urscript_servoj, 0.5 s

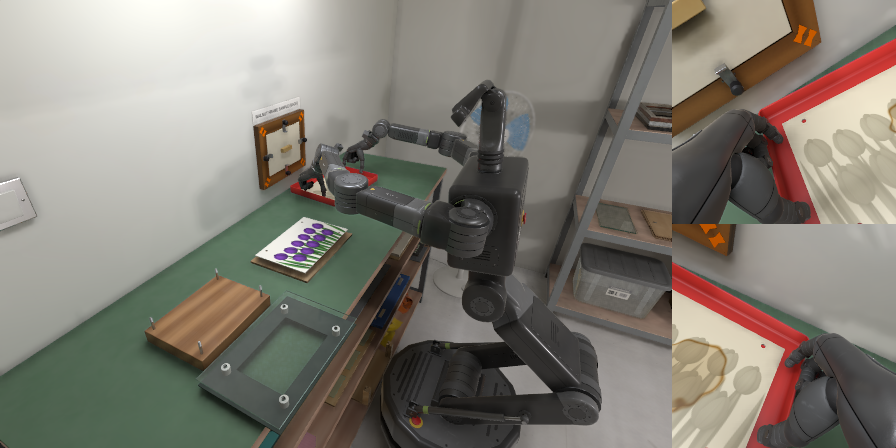R joints 93 59 -78 70 84 -58 21, 649 -417 37, 2 22 -98, 99 -11 0, 52, tips 15 1 125, 15 93 125, 6 44 74, -10 40 66, -21 39 59. L joints 98 -6 -87 45 68 -58 55, 680 -128 34, -3 -23 -97, -99 11 0, 52, tips 15 -1 124, 15 -93 125, 6 -44 74, -10 -40 66, -22 -39 59. Torso joints 197. Base. Camera -22 1012 652, 40 -77 -50, -88 -47 1
servoj([1.6204, 1.0262, -1.3562, 1.2156, 1.4697, -1.0036, 0.3622]) # right
rq_move(117) # right
set_thumb([0.015, 0.001, 0.125]) # right
set_index([0.015, 0.093, 0.125]) # right
set_middle([0.006, 0.044, 0.074]) # right
set_ring([-0.010, 0.040, 0.066]) # right
set_little([-0.021, 0.039, 0.059]) # right
servoj([1.7186, -0.1117, -1.5228, 0.7796, 1.1868, -1.0153, 0.9592]) # left
rq_move(117) # left
set_thumb([0.015, -0.001, 0.124]) # left
set_index([0.015, -0.093, 0.125]) # left
set_middle([0.006, -0.044, 0.074]) # left
set_ring([-0.010, -0.040, 0.066]) # left
set_little([-0.022, -0.039, 0.059]) # left
set_torso([0.197])
set_base([0.000, 0.000, 0.0000])

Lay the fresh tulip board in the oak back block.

servoj([1.7204, 1.0015, -1.3106, 1.1797, 1.4716, -1.1431, 0.3474]) # right
rq_move(115) # right
set_thumb([0.015, 0.001, 0.124]) # right
set_middle([0.007, 0.044, 0.073]) # right
servoj([1.8064, -0.1282, -1.4482, 0.7391, 1.2281, -1.1040, 0.9002]) # left
rq_move(115) # left
